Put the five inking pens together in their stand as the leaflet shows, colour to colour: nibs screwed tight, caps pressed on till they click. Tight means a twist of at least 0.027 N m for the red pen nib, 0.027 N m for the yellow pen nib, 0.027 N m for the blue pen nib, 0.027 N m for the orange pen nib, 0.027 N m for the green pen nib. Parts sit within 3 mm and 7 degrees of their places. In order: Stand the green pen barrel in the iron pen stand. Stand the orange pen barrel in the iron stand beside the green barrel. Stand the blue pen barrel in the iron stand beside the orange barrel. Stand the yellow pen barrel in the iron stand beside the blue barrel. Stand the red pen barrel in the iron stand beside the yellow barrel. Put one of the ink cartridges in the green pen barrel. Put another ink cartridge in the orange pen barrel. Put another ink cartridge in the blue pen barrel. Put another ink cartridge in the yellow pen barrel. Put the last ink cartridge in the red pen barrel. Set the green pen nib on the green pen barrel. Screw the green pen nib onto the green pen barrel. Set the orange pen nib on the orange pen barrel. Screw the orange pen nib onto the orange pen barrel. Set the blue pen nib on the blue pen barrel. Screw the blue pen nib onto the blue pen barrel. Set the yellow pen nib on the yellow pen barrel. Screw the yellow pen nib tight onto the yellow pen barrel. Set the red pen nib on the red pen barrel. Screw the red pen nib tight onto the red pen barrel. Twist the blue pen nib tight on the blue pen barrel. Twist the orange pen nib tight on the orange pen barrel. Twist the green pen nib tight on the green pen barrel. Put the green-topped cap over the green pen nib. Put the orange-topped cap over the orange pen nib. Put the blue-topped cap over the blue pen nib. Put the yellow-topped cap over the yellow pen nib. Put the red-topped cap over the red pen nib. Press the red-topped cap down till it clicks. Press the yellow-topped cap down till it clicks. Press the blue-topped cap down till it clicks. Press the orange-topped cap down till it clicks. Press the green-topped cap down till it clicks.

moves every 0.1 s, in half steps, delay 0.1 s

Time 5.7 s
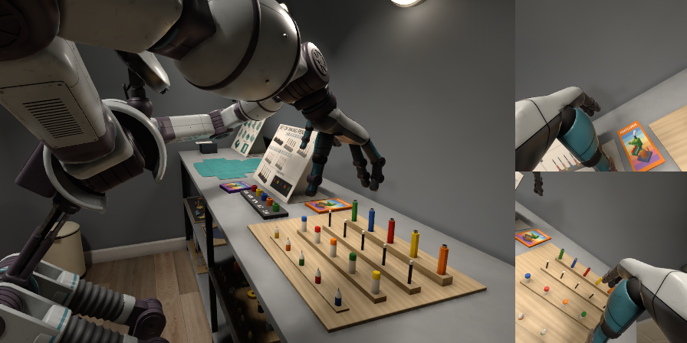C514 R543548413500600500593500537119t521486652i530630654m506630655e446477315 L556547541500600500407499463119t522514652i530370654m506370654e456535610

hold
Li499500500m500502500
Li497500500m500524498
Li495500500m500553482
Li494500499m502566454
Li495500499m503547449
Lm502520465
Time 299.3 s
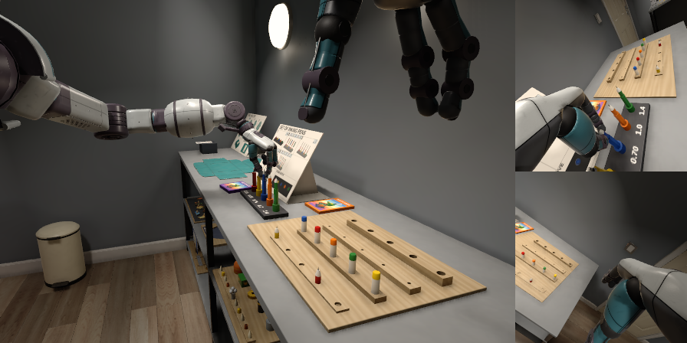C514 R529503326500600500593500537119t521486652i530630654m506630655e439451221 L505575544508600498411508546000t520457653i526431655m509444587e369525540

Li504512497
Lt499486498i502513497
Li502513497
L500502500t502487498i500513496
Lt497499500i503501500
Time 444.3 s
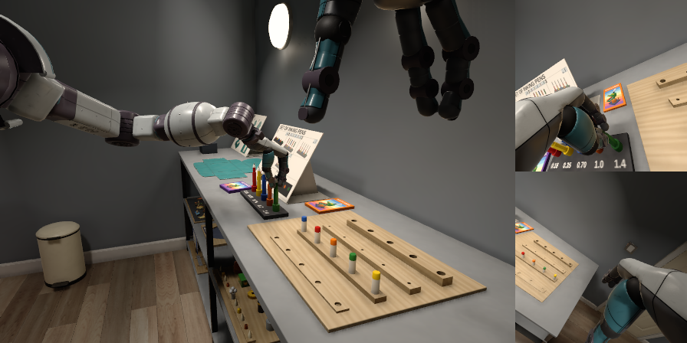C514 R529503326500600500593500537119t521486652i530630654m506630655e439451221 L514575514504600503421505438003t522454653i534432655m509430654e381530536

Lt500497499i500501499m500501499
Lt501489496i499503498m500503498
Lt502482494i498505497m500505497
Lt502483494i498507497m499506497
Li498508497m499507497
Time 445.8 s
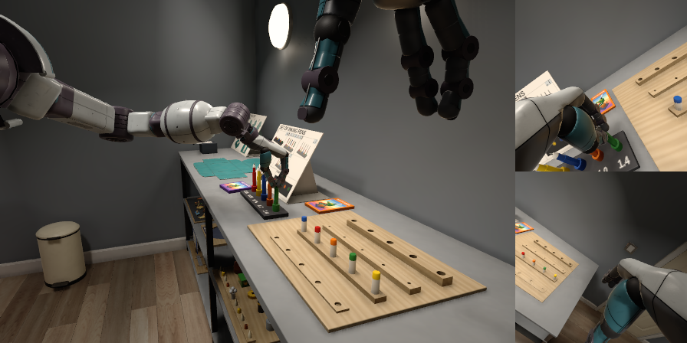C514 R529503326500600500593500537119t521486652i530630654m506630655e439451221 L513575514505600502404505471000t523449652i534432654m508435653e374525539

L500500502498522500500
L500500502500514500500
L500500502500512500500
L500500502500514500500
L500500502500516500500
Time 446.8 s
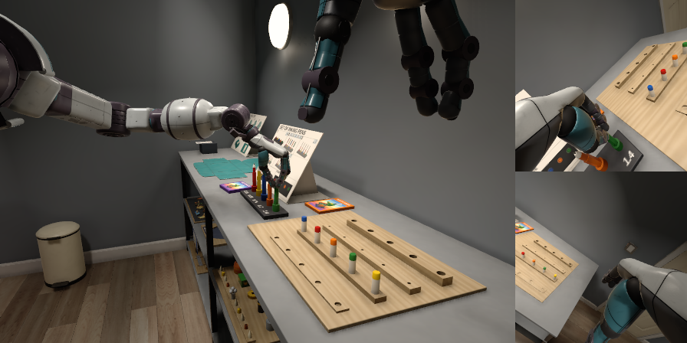C514 R528503327500600500593500537119t521486652i530630654m506630655e439451221 L513575514505600500400505507000t525449652i534432654m508436652e372522540

L502500500500514500500
L502500500500514500500
L502500500500514500500
L502500502500524502500
L500500500500498500500
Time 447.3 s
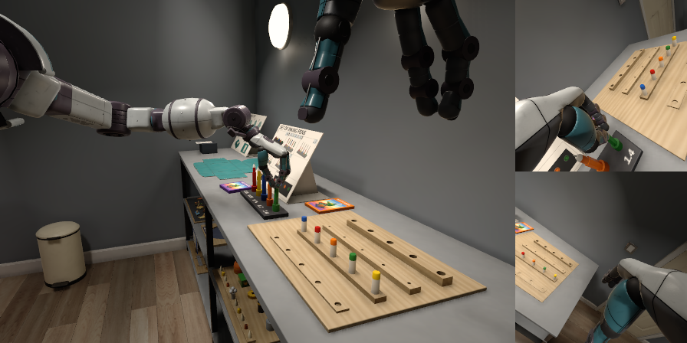C514 R528503326500600500593500537119t521486652i530630654m506630655e439451221 L513575515505600499402505521000t525449652i534432654m508437652e373522540

hold
hold
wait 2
Lt498488495i498509497
Lt497494498i499501500m500505496
Lt497512503i499480504m499512483
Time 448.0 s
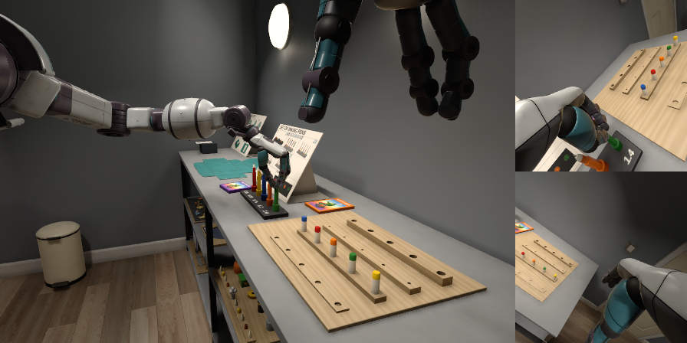C514 R529503327500600500593500537119t521486652i530630654m506630655e439451221 L513575514505600499401506515000t525448652i534432655m508436652e372522540

Lt497532506i494456503m499514463
Lt496552502i492450499m499507452
Lt499549497m501499465
Lt500534495i493481495m502497483
Lt500517496i495488496m501499494
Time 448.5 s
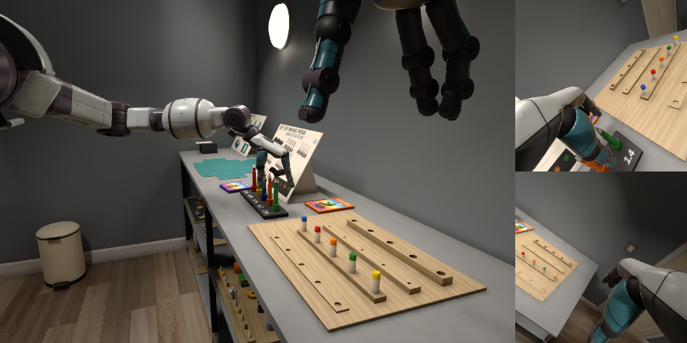C514 R529503326500600500593500537119t521486652i530630654m506630655e439451221 L513575514505600499401506515067t522502655i526381656m507448599e372522540

Lt500507498m501498495
hold
Lm500499498
Lt500498501i500501500
L500490500t500491501i500504501
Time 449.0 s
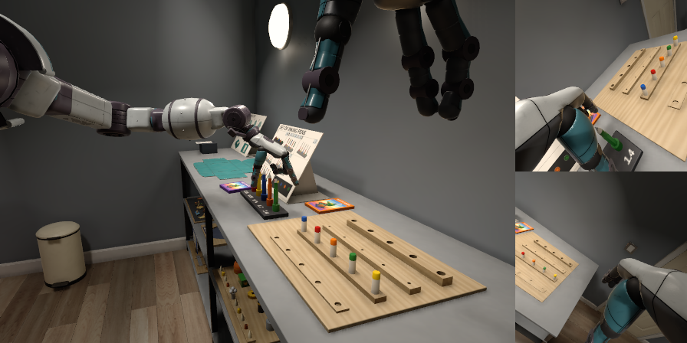C514 R529503326500600500593500537119t521486652i530630654m506630655e439451221 L513575514505600499401506515085t522513652i522370653m509446593e372522540

L500474500t500488501i500506502
L500454500t500488500i500508501
L500444500t500489500i500510501
L506446485t500490500i500511500
L515456464t499489500i499510500
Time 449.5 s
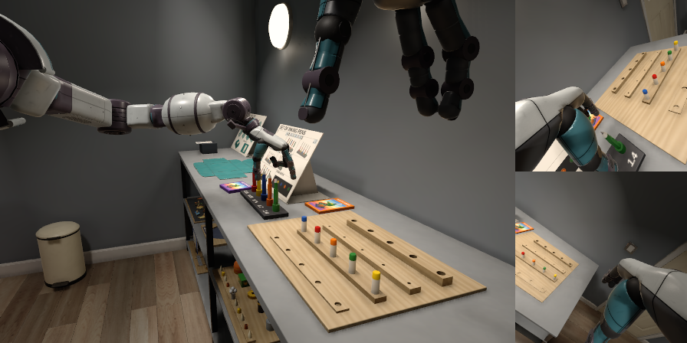C514 R529503326500600500593500537119t521486652i530630654m506630655e439451221 L513566515506600499401506515061t522496653i522383655m508446593e373519541

L525472433t500489500i500510500
L535488408500502500500t500489500i500510500e556510487
L541498391t500489500i500510500
L542504387500502502500t500491500i500511500
L542508387t500492500i500511500
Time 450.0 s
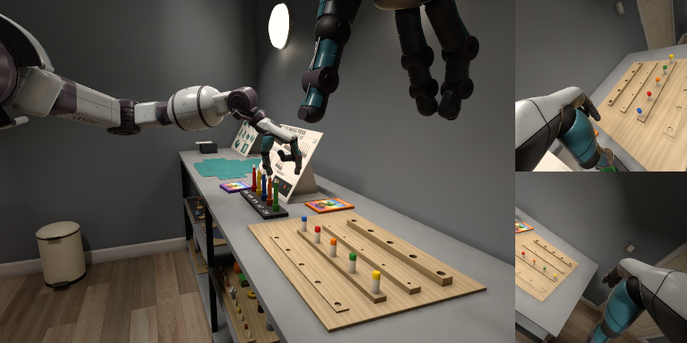C514 R529503326500600500593500537119t521486652i530630654m506630655e439450221 L521562494505600499401505516036t521479653i521400655m508446593e387523537

L541508389500502500500t500492500i501511500
L541510389t500492500i501511500e579522466
L542512387500502500500t500501500i500503500e580520462
L542512387t501494499i501509499m500500497e583522457
L542514387500502500500t500499500i500503500m500500501e581524450
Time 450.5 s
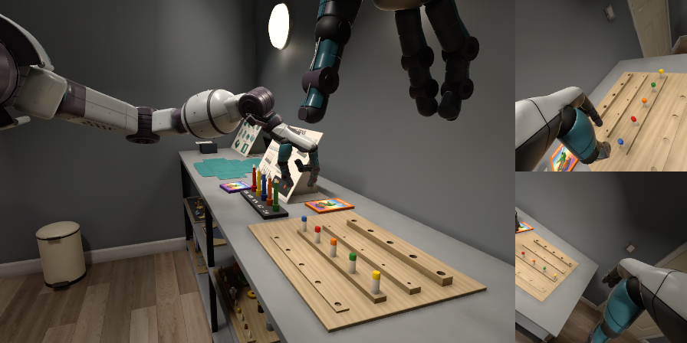C514 R528503327500600500593500537119t521486652i530630654m506630655e439450221 L531564466504600499402504518022t521471653i522413655m508446593e407529528

L541514389t500497500m500500501
L541516391500502500500t500496499i501505499m500500501
L541518391500502500500t499500500i500499500
L541520389t499500500i500499500e575520436
L541524389e574518433
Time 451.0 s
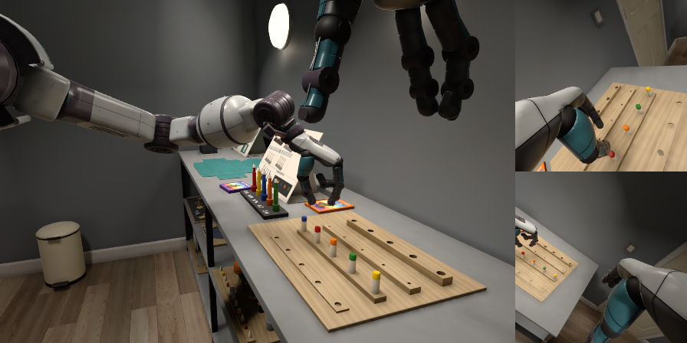C514 R528503327500600500593500537119t521486652i530630654m506630655e439450221 L541568438503600499402504519015t521467653i523418654m508446593e427535514

L541528393500502500500e568518431
L535536404e557522435
L529536423
L517540448
L510532473
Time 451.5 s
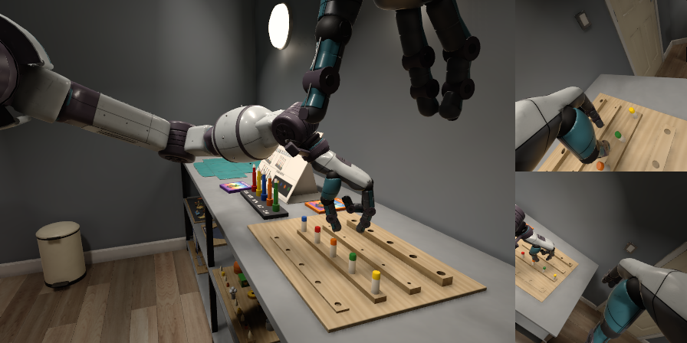C514 R529503326499600500593501537119t521486652i530630654m506630655e439451221 L550576414503600499402503520016t521467653i523417655m508446593e440540499

L503522490
L500514498
hold
hold
hold
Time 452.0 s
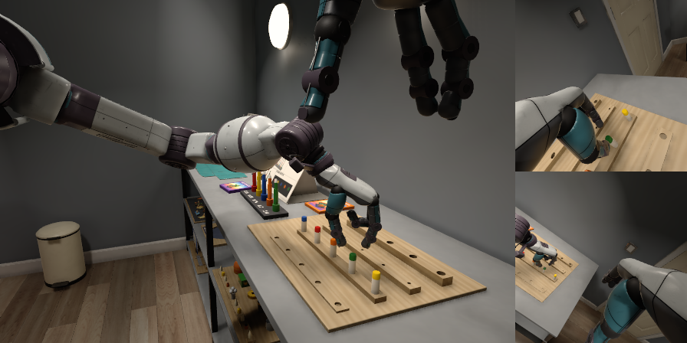C514 R529503327500600500593500537119t521486652i530630654m506630655e439451221 L551580412503600499402503520016t521467653i523417655m508446593e440542497

hold
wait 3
L502514500
L502526500502502500500
L502538500
L500538500
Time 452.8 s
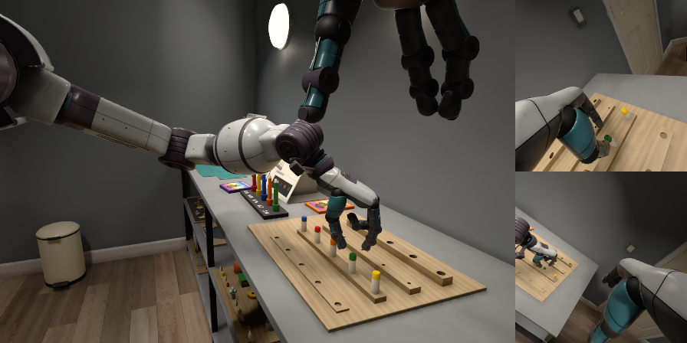C514 R528503326500600500593500537119t521486652i530630654m506630655e439451221 L551584412503600500402503521016t521467653i523417655m508446593e439544497

L500536500
L500526500
L500514500
hold
hold
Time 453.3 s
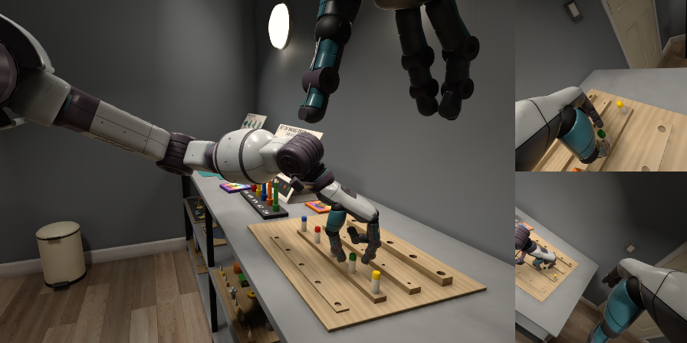C514 R529503327500600500593500537119t521486652i530630654m506630655e439451221 L551590412503600500402503521016t521467653i523417655m508446593e438546496

L500500502
hold
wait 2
Lt500499500i500501500
Lt500496500i500504500
hold
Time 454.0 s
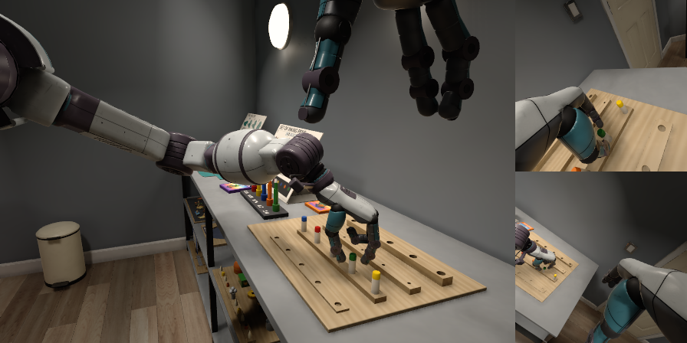C514 R529503326500600500593500537119t521486652i530630654m506630655e439451221 L551590412503600500402503521014t521466653i523418655m508446592e438546496

Lt500497500i500504500
Lt500497500i500504500
Li500504500
Lt500497500i501505500
Lt500497500i501505500
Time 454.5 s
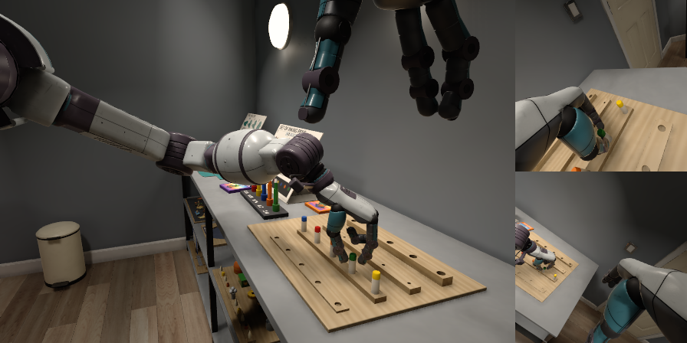C514 R529503326500600500593500537119t521486652i530630654m506630655e439451221 L551590412503600500402503521006t521462653i524425655m508446592e438546496

Lt500497500i501505500
Lt500497500i500505500
Lt500497499i500504498
Lt501491498i501508497m500500496
L500498500t501487496i502512495
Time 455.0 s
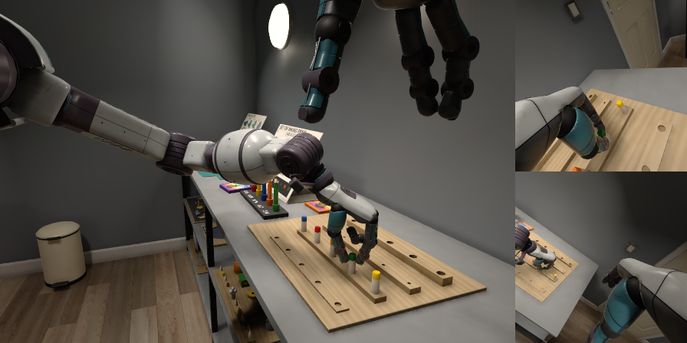C514 R529503326500600500593500537119t521486652i530630654m506630655e439451221 L551590412503600500402503521002t521460653i524429654m508446591e438546496

L500484500m500500496e503488505
L500466502t501487496i502513496m500500496e507480507
L496444512m500500496e504472517
L491430525m500500496e498468526
L483424550m500500496e484462544
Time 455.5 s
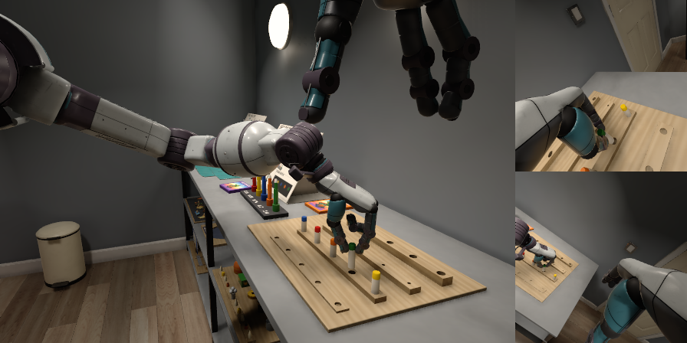C514 R529503326500600500593500537119t521486652i530630654m506630655e439451221 L550580415504600500402504521001t521459653i524429655m509446585e439541499

L474432575e468464558
L467442592m500500496e453466566
L464454598e445470565
L464460602e439472564
L464466602m500499498e437474560
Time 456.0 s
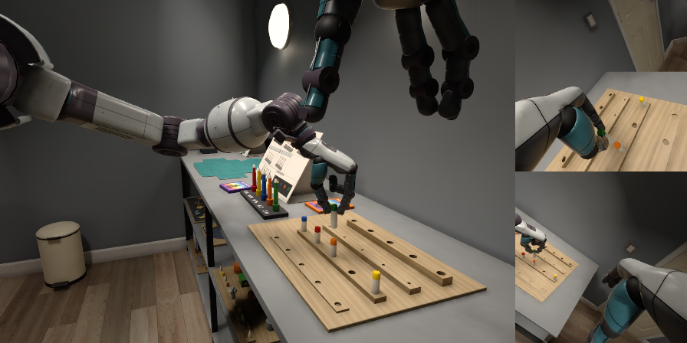C514 R528503327500600500593500537119t521486652i530630654m506630655e439451221 L543566436504600500402504521001t521459653i524429655m509445580e427533514

L464470602e434474558
L464472602e432472553
L462476604e430472551
L462476604
L461478606
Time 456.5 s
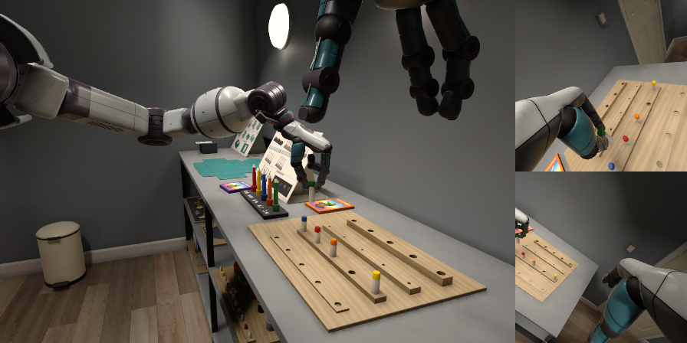C514 R529503327500600500593500537119t521486652i530630654m506630655e439451221 L533560462504600500402504521002t521459653i524429655m509444578e410527528

L464476604
L463478606
L463480606e433470533
L461484606e433470531
L462484604e436472528
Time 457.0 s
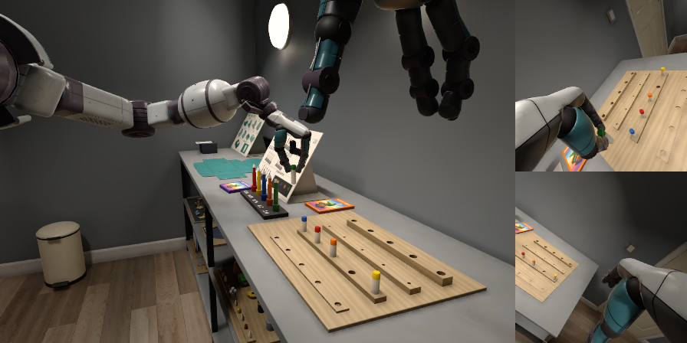C514 R529503326500600500593500537119t521486652i530630654m506630655e439451221 L524554489504600500402504521002t521459653i524429655m509444578e392520537

L462488602e438478522
L466488600e443478519
L470496587t503487497
L475504567
L486510543
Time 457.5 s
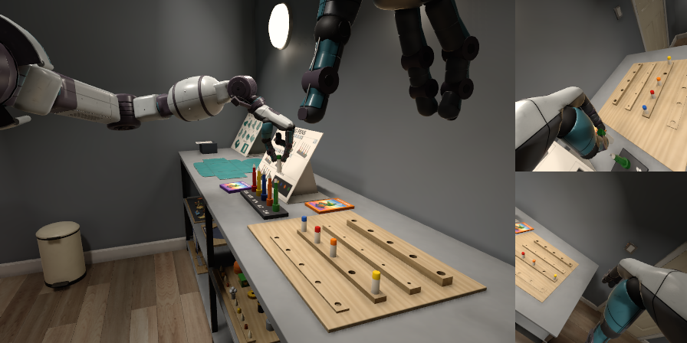C514 R528503327500600500593500537119t521486652i530630654m506630655e439451221 L516553512504600499402504521002t522459653i524429655m509444578e379516541

L493514521
L499514508502500502500
L499510504
L500506500
hold
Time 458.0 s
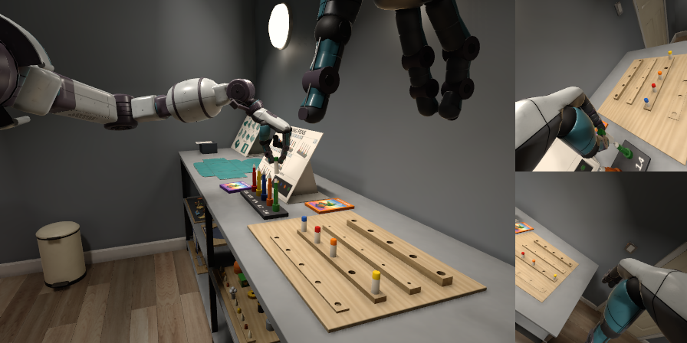C514 R529503326500600500593500537119t521486652i530630654m506630655e439451221 L515555515503600500402503521002t522459653i524429655m509444578e377517541

hold
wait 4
L502510500
L502522502502500502500
L500536500
L500542500
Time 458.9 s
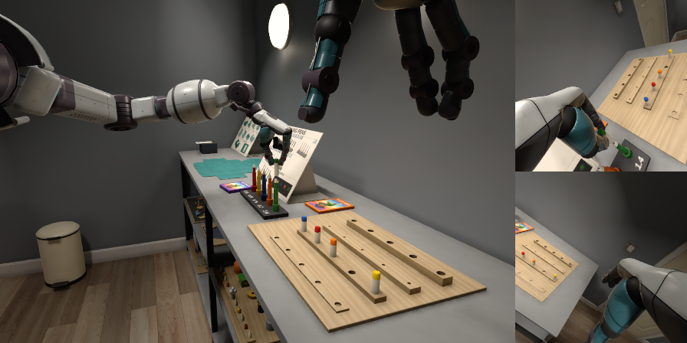C514 R528503326500600500593500537119t521486652i530630654m506630655e439451221 L515558515502600501402502521002t522459653i524429655m509444578e378518541

L500544500
L500538500
L500530500
L500522500
hold
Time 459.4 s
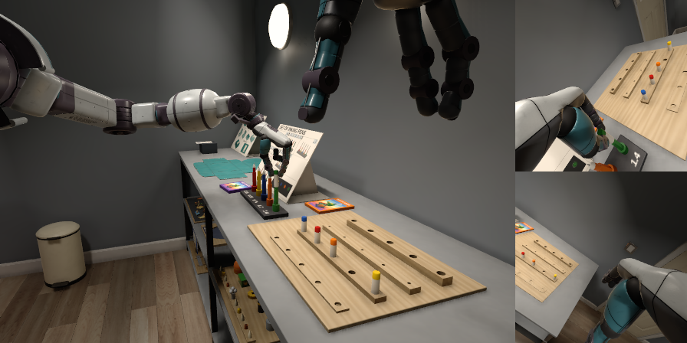C514 R528503327500600500593500537119t521486652i530630654m506630655e439451221 L515567515502600501402501521002t522459653i524429655m509444578e377521540

hold
hold
Lt501490497i502509497
Lt500497499i500503499
Lt500501500i500499500
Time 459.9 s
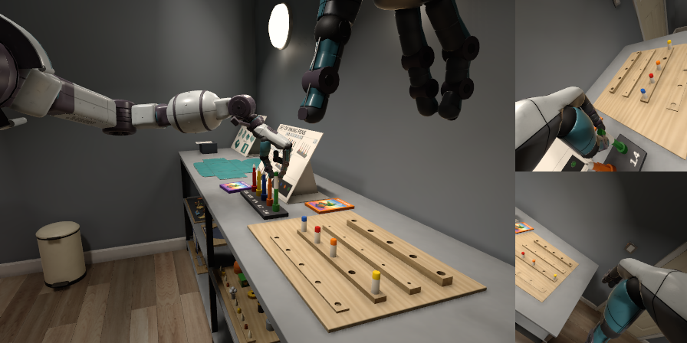C514 R528503326500600500593500537119t521486652i530630654m506630655e439451221 L515568515502600501402501521002t522459653i524428655m509444578e377521540

hold
Lt500501500
L500502500i500499500
Lt500503500i499497500
Lt501507500i499491500m500502503
Lt500508500i498490500m500501505
Lt500505500i499493500m500503507
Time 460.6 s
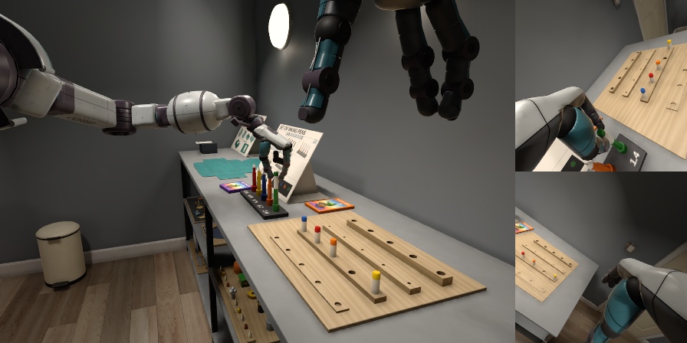C514 R529503327500600500593500537119t521486652i530630654m506630655e439451221 L515568515502600501402501521011t522465653i523421655m509446580e377521540

Lt500501500m500500509
hold
Lm500500504
Lm500500503
Lm500500503
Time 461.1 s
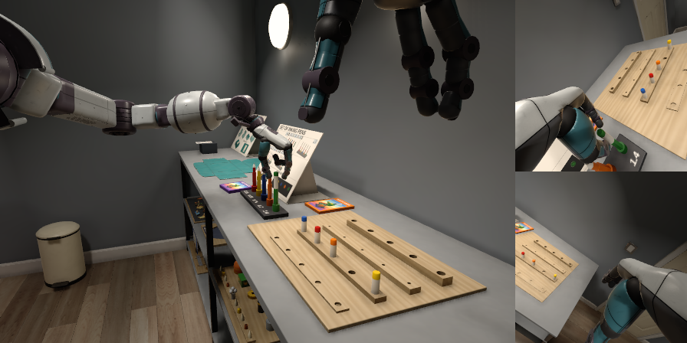C514 R529503326500600500593500537119t521486652i530630654m506630655e439451221 L515568515502600501402501521016t522468653i523416655m509447591e377521540

Lm500499502
hold
Lm500499501
L500492500
L500476500
L503458496
L503448490e512478504
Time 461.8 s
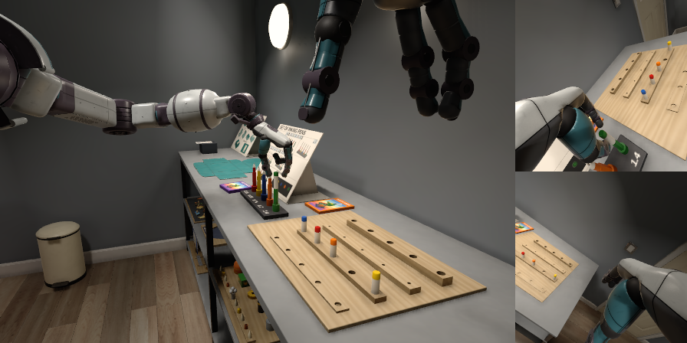C514 R529503327500600500593500537119t521486652i530630654m506630655e439451221 L515564515502600501402502521016t522468653i523416655m509446593e377520540

L513454465
L523472433
L535492404
L541504393
L541508389e565516479
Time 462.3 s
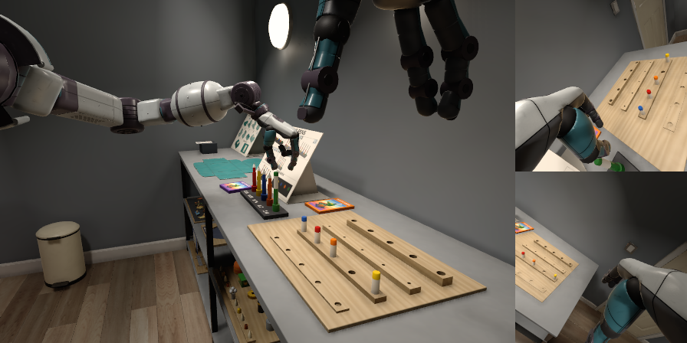C514 R528503326500600500593500537119t521486652i530630654m506630655e439450221 L521558498502600501402501521016t522468653i523416655m509446593e388521538

L539512388
L539512388498500498500
L539518388
L541518389
L541520389500500498500e572524457
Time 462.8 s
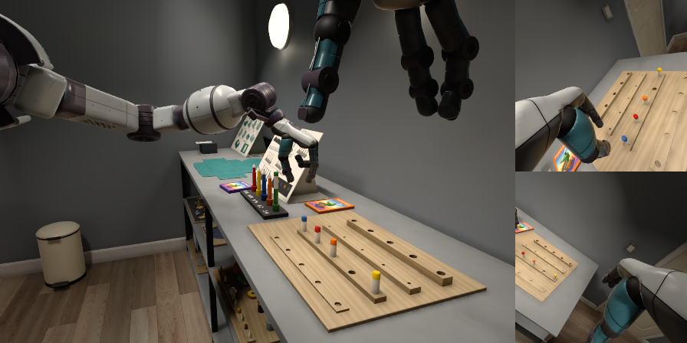C514 R528503327500600500593500537119t521486652i530630654m506630655e439450221 L531561470502600500402502521016t522468653i523416655m509446593e405527530

L539524388e571524455
L539524390e569526451
L537532392498500498500e568532447
L538538396e564532444
L532548410
